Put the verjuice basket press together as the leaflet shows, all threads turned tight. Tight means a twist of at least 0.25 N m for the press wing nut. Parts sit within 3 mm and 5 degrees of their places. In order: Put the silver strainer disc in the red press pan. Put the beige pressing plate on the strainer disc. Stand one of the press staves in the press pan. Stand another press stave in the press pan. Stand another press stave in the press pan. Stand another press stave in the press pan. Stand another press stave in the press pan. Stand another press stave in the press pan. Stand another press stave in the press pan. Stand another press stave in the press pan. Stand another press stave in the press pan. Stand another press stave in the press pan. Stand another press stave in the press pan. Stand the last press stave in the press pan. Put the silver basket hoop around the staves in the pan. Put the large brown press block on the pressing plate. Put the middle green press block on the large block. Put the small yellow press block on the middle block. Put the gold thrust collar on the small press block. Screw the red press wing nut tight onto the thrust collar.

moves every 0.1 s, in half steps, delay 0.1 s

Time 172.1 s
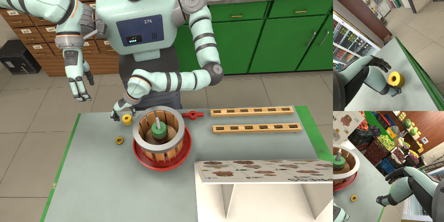C553 R437595343500600500498500400047t513510604i520569605m506569606e370543400 L445659364500600500597500523052t513493605i520428605m505428605e533633393

L500512503t500495500i500505500m500505500
Lt500496500i500505500m500505500
Lt500496500i500505500m500505500
Lt500496500i500505500m500505500
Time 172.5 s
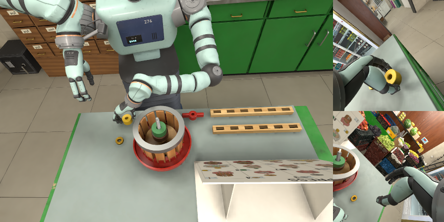C553 R437595343500600500498500400047t513510604i520569605m506569606e370543400 L444662364500600500597500523040t513487605i520434605m505435605e533635394

Lt500496500i500505500m500505500
Lt500501500i500501500m500505500
Lt500497500i500501500m500501500
Lt500491498i500504499m500502499
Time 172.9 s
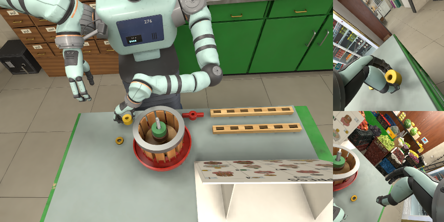C553 R437595343500600500498500400047t513510604i520569605m506569606e370543400 L444662364500600500597500523035t513487605i520438606m505440606e533635394

Lt501484497i499507499m500504498
Lt501484497m500506498
Lt501485497i499509498m500508497
L502494501m500509498
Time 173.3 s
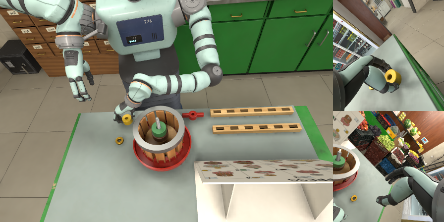C553 R437595343500600500498500400047t513510604i520569605m506569606e370543400 L444662364500600500597500523032t513483604i520439606m505439605e533635394

L502480501
L503460502t501485497
L506428499
L511398493
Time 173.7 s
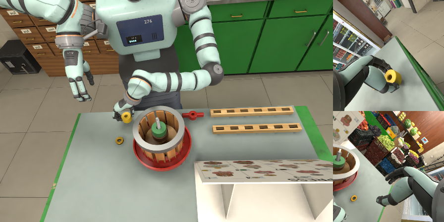C553 R437595343500600500498500400047t513510604i520569605m506569606e370543400 L445656364500600500597500523032t513484604i520440605m506440605e534633393

L522382485e507428475
L534382476
L551392461
L564402448
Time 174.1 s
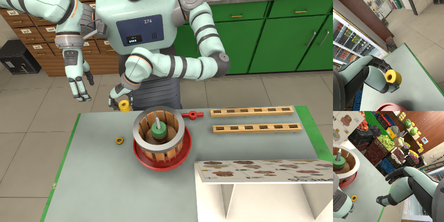C553 R437595343500600500498500400047t513510604i520569605m506569606e370543400 L451632359500600500597500523032t513484604i520440605m506440606e536617387

L574416439
L582426435
L583432433
L582438435
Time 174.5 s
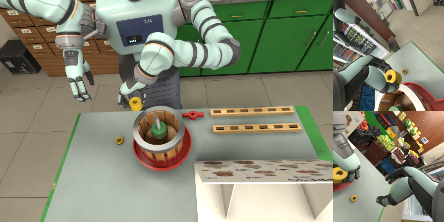C553 R437595343500600500498500400047t513510604i520569605m506569606e370543400 L469612343500600500597500523032t513484604i520440605m506440605e543601387

L574460441
L561486452
L535508472498498499500
L512518491
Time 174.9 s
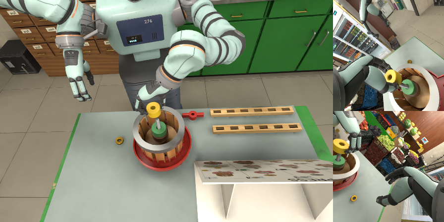C553 R437595343500600500498500400047t513510604i520569605m506569606e370543400 L482608333500600500597500523032t513484604i520440605m506440605e544597387

L502512501
hold
hold
hold
hold
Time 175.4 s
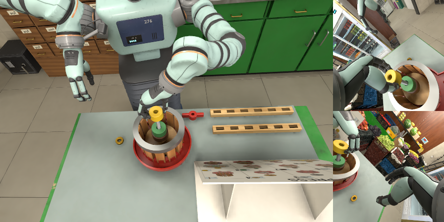C553 R437595343500600500498500400047t513510604i520569605m506569606e370543400 L483610332500600500597500524032t513484604i520440605m506440605e545599387

L500498503
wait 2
L499504504497500500500
L501512506
L502514504
L500514503499500502500
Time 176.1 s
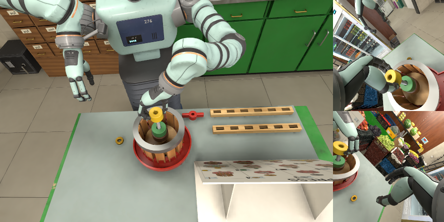C553 R437595343500600500498500400047t513510604i520569605m506569606e370543400 L482612332500600499597500524032t513484604i520440605m506440605e545600388

L500518503e496524499
L500522503
L500534503
L500544503
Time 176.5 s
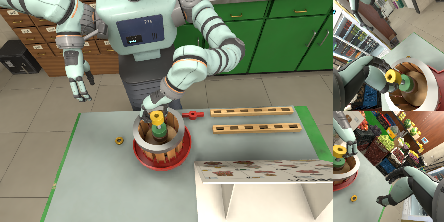C553 R437595343500600500498500400047t513510604i520569605m506569606e370543400 L482617332499600498597501524032t513484604i520440605m506440605e546605388

L500540503
L500528503
L500512503
hold
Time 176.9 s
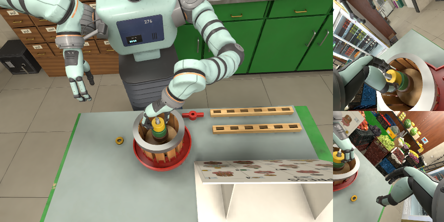C553 R437595343500600500498500400047t513510604i520569605m506569606e370543400 L482626332499600498597501524032t513484604i520440605m506440605e546611389

hold
hold
hold
R504516498500498500500 Lt501492499i499504500m500504499
R508540493500492500500 Lt499500500i500501500m500501500
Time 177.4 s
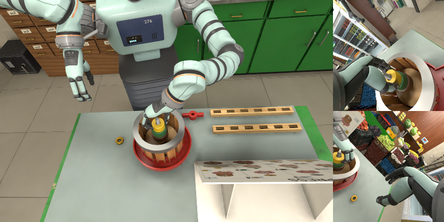C553 R437596343500600500498500400047t513510604i520569605m506569606e370543400 L482626332499600498597501524032t513484605i520440605m506440606e546611389

R510570490500478500500 L502496501t500501500i500499500m500499500
R510596490500464500500e489540469 Lt500501500i500498500m500498500
R505610497498456499500e482550468 Lt500501500i500497500m500497500
R502614501500454497500e478558467 L499494504t500502500i500497500m500497500
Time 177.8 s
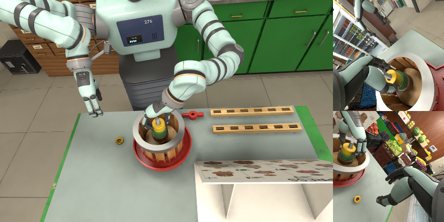C553 R439613341499600500518500402046t513510604i520569605m506569606e369549395 L482626332499600498597501524036t513486605i520438605m506438606e546611389

R500612503501454498500e483558466 L499480504t500508500i500492500m500491500
R500614503500452500500e489560466 L502462504t500502500i500498500m500497500
R500616503498452499500e492564465 L503438505500498500500t500503500i500496500m500495500
R500612503498456499500 L511426511500490500500
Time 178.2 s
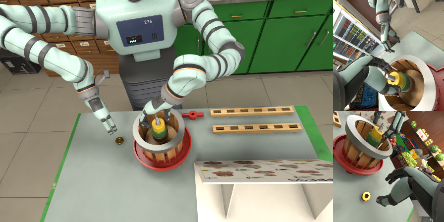C553 R439639341500600500551500414046t513510604i520569605m506569606e366561388 L482620332499600498597501524046t513490605i521433606m506432606e546608388

R499588504500466500500 L534442537500470500500
R499564504500480500500 L559472564500452500500
R502542504500490500500 L572510577500442500500
R502526504 L573538578503440500500
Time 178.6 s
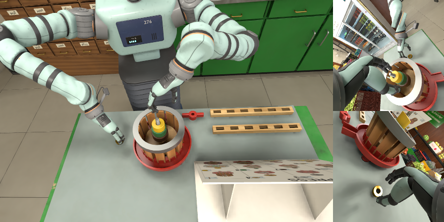C553 R439658341500600500569500427046t513510604i520569605m506569606e366573382 L493612344501600497584501554048t513491605i521431606m506430606e564602397

R500512503 L570554576504440501500
L564560571502438501500e576516575
L556572562502438501500e558520569
L547584553503438500500e542520556
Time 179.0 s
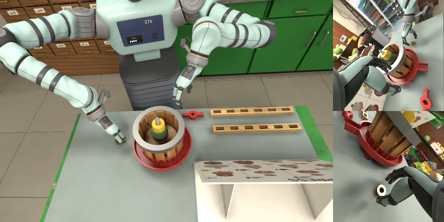C553 R439660341500600500569500428046t513510604i520569605m506569606e366575381 L507626359500600498551501586048t513491605i521431606m506430606e581605413

L536596541503438500500e524528537
L523600529502442501500e506540518
L515592517502454501500
L507576511500466500500
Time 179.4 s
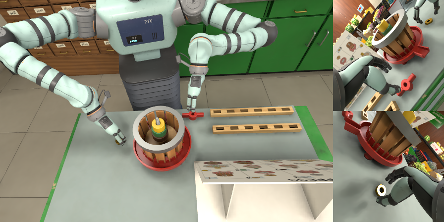C553 R439660341500600500569500428046t513510604i520569605m506569606e366575381 L513645365500600500514501599048t513491605i521431606m506430606e584611419

L501554506501482498500
L499532504501494498500
L500514503
hold
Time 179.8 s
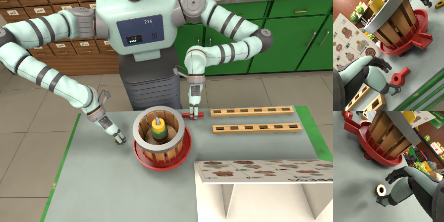C553 R439660341500600500569500428046t513510604i520569605m506569606e366575381 L513656366500600500502500600048t513491605i521431606m506430606e583618419

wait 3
L499496502
R499498502 L497496500
hold
hold
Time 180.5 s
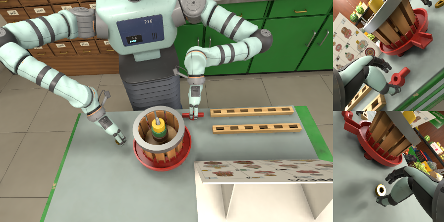C553 R439660341500600500569500428046t513510604i520569605m506569606e366575381 L513656365500600500502500600048t513491605i521431606m506430606e582619419

hold
R499512502
R499526502
R499524502
